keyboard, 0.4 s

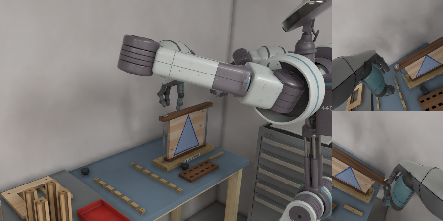R 305 553 1844, 0 100 0, -70 0 71, 12, tips 25 35 135, 27 77 136, 9 56 79. L 43 514 1547, -1 100 1, 71 1 -71, 54, tips 21 -21 153, 30 -95 155, 5 -95 154. Base. Camera 894, 1 33 94, 100 -3 0

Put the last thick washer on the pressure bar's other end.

R> a19 w27 x12
